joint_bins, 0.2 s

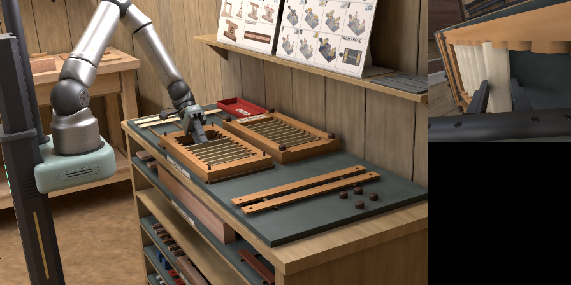R joints -42 44 -37 129 -48 34 55, 419 -108 50, 1 -76 -64, 0 64 -76, 33. Torso joints 479. Base. Camera -215 -1687 640, 37 87 -33, 91 -42 -8

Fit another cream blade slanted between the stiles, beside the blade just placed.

128 128 128 128 128 128 128 111 128 128 128 128
